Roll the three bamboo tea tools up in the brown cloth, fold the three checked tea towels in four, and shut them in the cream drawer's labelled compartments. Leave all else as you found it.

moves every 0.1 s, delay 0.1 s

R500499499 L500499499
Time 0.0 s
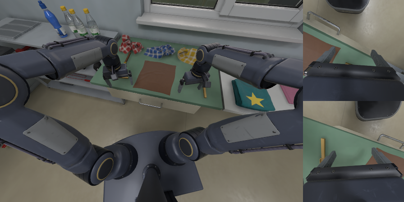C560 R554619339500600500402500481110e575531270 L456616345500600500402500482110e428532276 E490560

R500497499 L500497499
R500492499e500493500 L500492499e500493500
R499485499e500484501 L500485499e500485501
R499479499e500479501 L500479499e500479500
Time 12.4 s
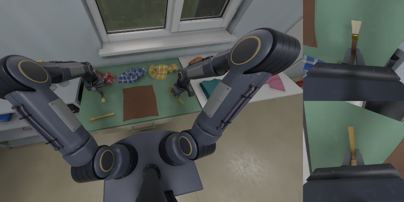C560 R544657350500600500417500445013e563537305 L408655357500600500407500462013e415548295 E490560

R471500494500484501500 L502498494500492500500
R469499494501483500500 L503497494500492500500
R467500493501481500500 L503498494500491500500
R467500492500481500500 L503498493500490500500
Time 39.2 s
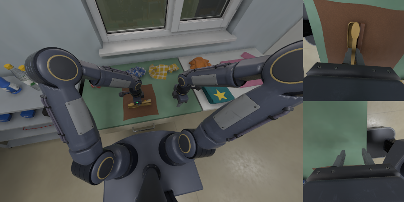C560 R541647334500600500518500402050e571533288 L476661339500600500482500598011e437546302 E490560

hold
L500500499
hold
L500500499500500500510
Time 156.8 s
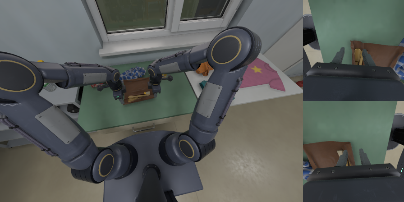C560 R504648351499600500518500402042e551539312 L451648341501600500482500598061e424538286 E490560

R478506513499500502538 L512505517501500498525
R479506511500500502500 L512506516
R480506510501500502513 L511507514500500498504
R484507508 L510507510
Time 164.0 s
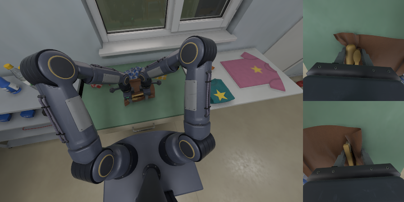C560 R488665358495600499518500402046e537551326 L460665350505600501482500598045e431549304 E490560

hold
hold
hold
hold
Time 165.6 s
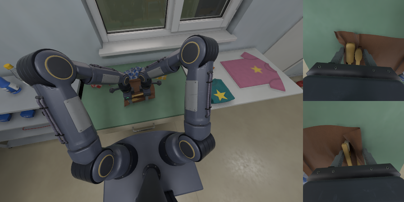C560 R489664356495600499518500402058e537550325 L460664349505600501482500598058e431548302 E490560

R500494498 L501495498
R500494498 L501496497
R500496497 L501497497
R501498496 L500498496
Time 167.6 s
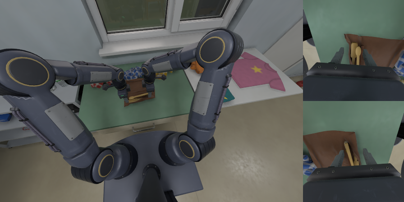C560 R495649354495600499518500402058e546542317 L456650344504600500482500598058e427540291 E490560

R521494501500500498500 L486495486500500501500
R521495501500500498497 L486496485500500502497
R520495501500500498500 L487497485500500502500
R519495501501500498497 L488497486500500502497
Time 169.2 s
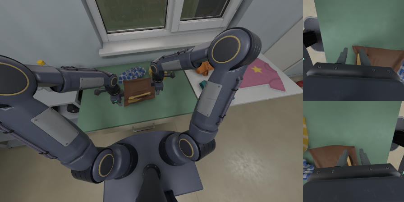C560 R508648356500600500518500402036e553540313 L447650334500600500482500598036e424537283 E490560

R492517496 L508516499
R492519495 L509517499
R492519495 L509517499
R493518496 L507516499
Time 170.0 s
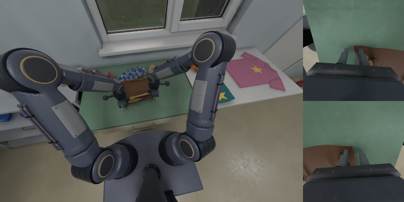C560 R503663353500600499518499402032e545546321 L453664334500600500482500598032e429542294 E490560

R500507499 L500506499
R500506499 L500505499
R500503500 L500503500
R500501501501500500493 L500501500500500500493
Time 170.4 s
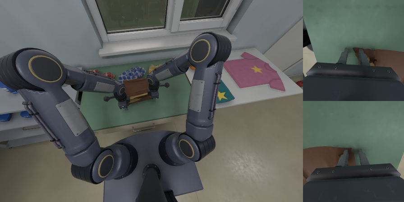C560 R503666353500600500518500402032e543547323 L453666334500600500482500598032e430543296 E490560

R500501502 L500501501
R500501502 L500501502
R500501503 L500501503
R500501502 L499501503
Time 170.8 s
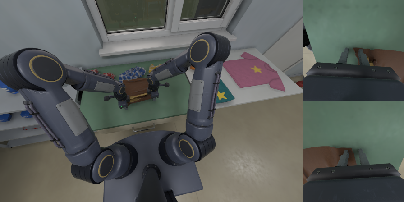C560 R503666354500600501518501402026e543547323 L453666335500600500482500598025e430543297 E490560

R500501502499500500493 L499501502500500500493
R500501502 L499501502
R500501502500500500493 L500501502500500500493
R500501502 L500501503
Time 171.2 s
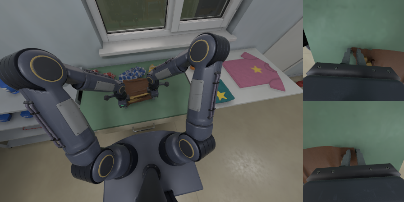C560 R503666355500600500518500402011e543548324 L453666337500600500482500598011e429544297 E490560

R500501501500500500497 L500501501500500500496
R500501501 L499501501
R500501500500500500497 L499501500500500500497
R501501500 L500501500
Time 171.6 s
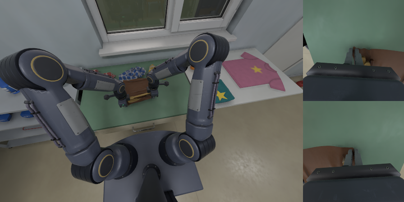C560 R502666356500600500518500402002e543548324 L452666337500600500482500598002e429544298 E490560

hold
hold
R501501499500500500497 L500501499500500500497
hold
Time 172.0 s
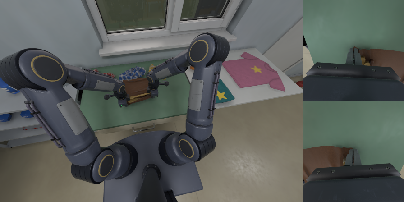C560 R502666356500600501518501402002e543548324 L453666337500600500482500598001e429544298 E490560

hold
R501501499499500500504 L500501499500500500504
hold
R501501499500500499500
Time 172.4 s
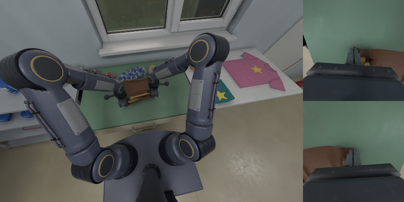C560 R502666356500600500518500402002e543548324 L453666337500600501482500598001e429544298 E490560

hold
hold
hold
hold
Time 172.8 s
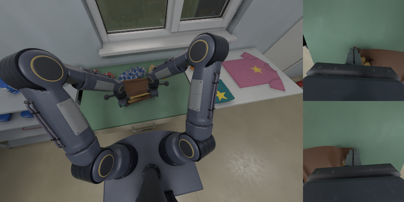C560 R502666356500600500518500402002e543548324 L453666337500600501482500598002e429544298 E490560

R501500498 L500500498
R501499497 L500498497
R501498495 L501497496
R501497494 L501497495
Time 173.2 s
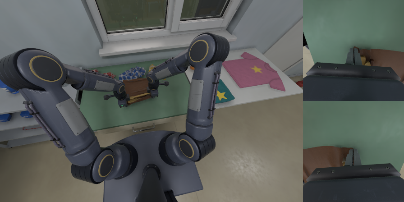C560 R503666356500600500518500402002e543548324 L453666337500600500482500598002e429544297 E490560

R501497494 L501497495
R501498494 L501498494
R502499492 L501499492
R502499491 L501500491
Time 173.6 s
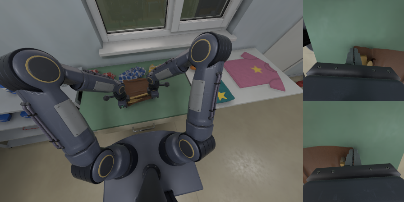C560 R503665353501600500518500402002e543547322 L453665335500600500482500598002e429543296 E490560

R502499490 L502500491
R502500489 L502499490
R502500489 L502499489
R502499488 L502499489
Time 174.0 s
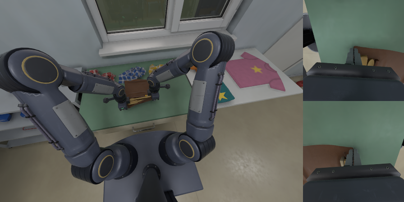C560 R504665349501600500518500402002e544545321 L454665331500600500482500598002e429541294 E490560

R502499488 L502500488
R502499488 L501500489
R502499489 L501499490
R501500490 L502499491
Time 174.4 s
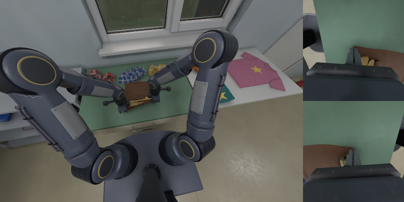C560 R505665344501600500518500402002e544544319 L454665326500600500482500598002e430540292 E490560

R501500491 L502500491
R502499492 L501500492
R501499494 L501499494
R501500495 L501499495
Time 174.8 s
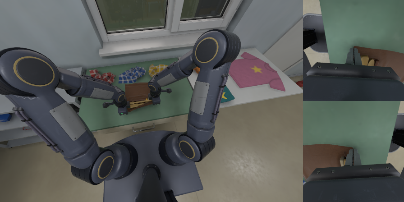C560 R505665341500600500518500402002e544542317 L455665323500600500482500598002e431539291 E490560

hold
hold
hold
R500499500499500500500 L500498500499500500500
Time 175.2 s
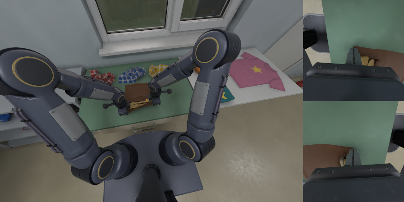C560 R505665340501600500518500402002e544542317 L455665322500600500482500598002e431539290 E490560

L500497502498500500500
R500498499498500500500 L500495503498500500500
R500498499497500500500 L500494503497500500500
R500497500497500500500 L500493504497500499500
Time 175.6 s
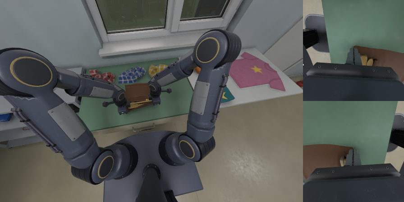C560 R505665340501600498518498402002e544543317 L455663323500600498482502598002e430539290 E490560

R500497500497500499500 L500493505497500499500
R500497500497500499500 L499493505497500499500
R500498500496500499500 L500494504497500500500
R500498500496500500500 L500494505496500500500
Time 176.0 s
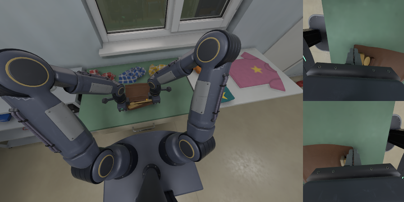C560 R505664341502600493518493402002e546544318 L455661326502600493482507598002e427540290 E490560

R500497500497500500500 L500494506496500499500
R500496501497500499500 L500494506497500499500
R500496502496500499500 L499493506497500499500
R500496502496500499500 L499493506496500499500
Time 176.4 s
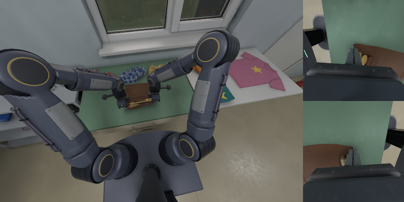C560 R505662341503599487518487403002e546545320 L455658329503599487482513598002e426541292 E490560

R500496502496500500500 L499494506496500500500
R500496501496500500500 L500496507496500500500
R500497502496500499500 L500497507495500499500
R500497502495500499500 L499498507495500499500
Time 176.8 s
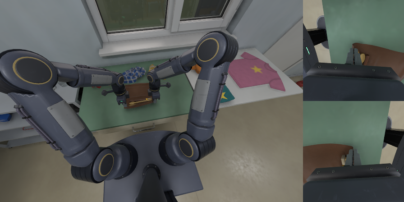C560 R505661342503598481518481404002e547546322 L454656332504598481482519596002e425542294 E490560

R500497502494500499500 L499499507495500499500
R500496502493500499500 L499498508494500499500
R500497502493500499500 L499499509493500499500
R500497503493500498500 L499499509492500498500
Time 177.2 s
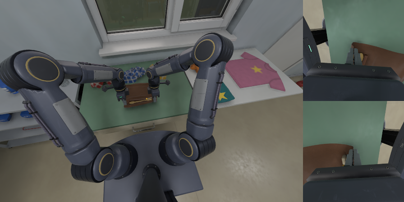C560 R505660344505596472518471406002e547549325 L454655335505596472482528594002e425546298 E490560

R500497502493500498500 L499499508493500498500
R499497502493500499500 L499499507494500499500
R500498502494500499500 L500499506494500499500
R500499501496500499500 L500499505495500499500
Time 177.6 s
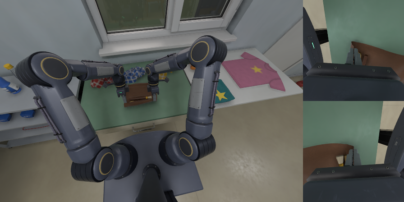C560 R505659345507592462517461409002e546553328 L453655339507592463483538591002e425551304 E490560

R500499501497500499500 L499500503497500500500
hold
hold
L500499500500500500500
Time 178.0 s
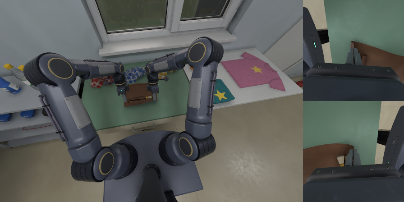C560 R505659346508591459517458411002e545555330 L453655340508591459483542589002e425554307 E490560

hold
hold
R500498500499500500500 L500499500499500500500
R500498501498500500500 L500500501498500500500
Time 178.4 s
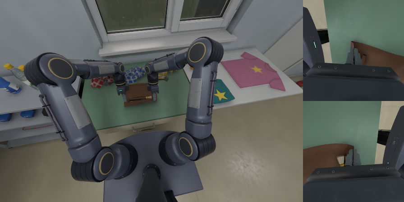C560 R505659346508591459517458411002e545555330 L453655341508591458483542589002e425554307 E490560

R500498503497500500500 L500500503497500499500
R500497504496500499500 L500500504496500499500
R500497504495500499500 L500500504495500499500
R500497504495500499500 L500500504495500499500
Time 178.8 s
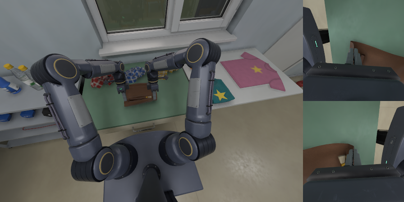C560 R505658347509588454516453413002e545557332 L453655342509588454484547587002e426557310 E490560

R500498504495500499500 L499500504495500499500
R500499504496500499500 L499500504496500499500
R500499503496500499500 L500501504496500499500
R500500503495500499500 L500501504495500499500
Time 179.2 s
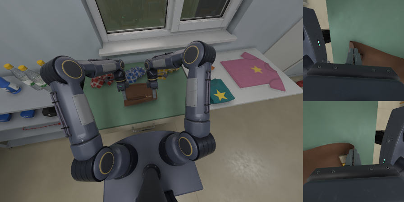C560 R505657349510585448516447417002e543560334 L453656345510585448485553583002e426561313 E490560

R500500504494500499500 L499502504494500499500
R501501504494500499500 L499502504494500499500
R501501503495500499500 L500502503495500500500
R500501502496500499500 L500502503495500500500
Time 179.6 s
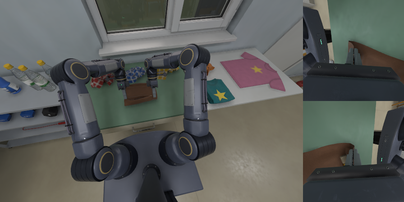C560 R505658351511580441515440422002e542565337 L452657347511580441485560578002e427567317 E490560

R500500502496500500500 L500501502496500499500
R500500501497500500500 L500501502
L500500500499500500500
hold
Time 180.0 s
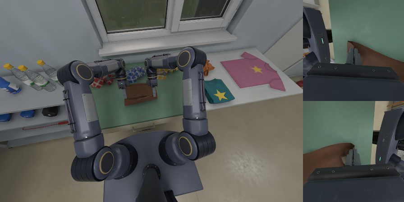C560 R505658352512577437514436425002e540569339 L452658348512577437486564576002e428571320 E490560

R500499499 L500499499
hold
hold
hold
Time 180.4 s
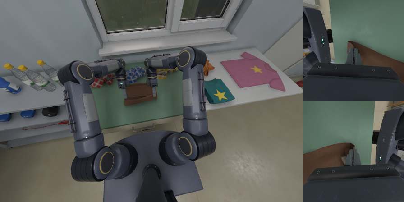C560 R505658352512577437514436425002e540569340 L452657348512577437486564575002e428571320 E490560

R500500500499500500500 L500501500
R500501501498500500500 L500502502499500500500
R500502503498500499500 L499503503497500499500
R499502504497500499500 L499503503497500499500
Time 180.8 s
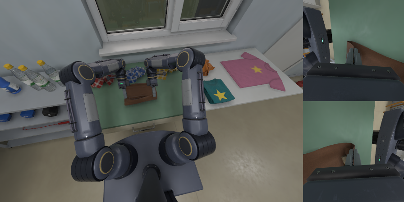C560 R505658353512576436514434426002e540570340 L452658349512576436486565574002e428572321 E490560

R499502503497500499500 L499503504497500499500
R500502502497500500500 L500503504497500500500
R500502502498500500500 L500503502498500500500
R500501501499500500510 L500502501499500500510
